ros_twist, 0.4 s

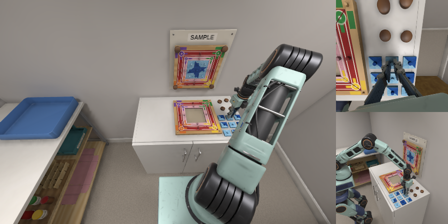R 513 -317 832, -1 0 -100, 26 -97 0, 11. Base. Camera -4 133 1509, 63 -1 -77, -2 -100 0

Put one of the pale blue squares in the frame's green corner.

twist: {linear: {x: 0.017, y: 0.051, z: 0.089}, angular: {x: 0.00, y: 0.00, z: 0.00}}
gripper: {position: 0.000}
cmd_vel: {linear: {x: 0.000, y: 0.000}, angular: {z: 0.000}}
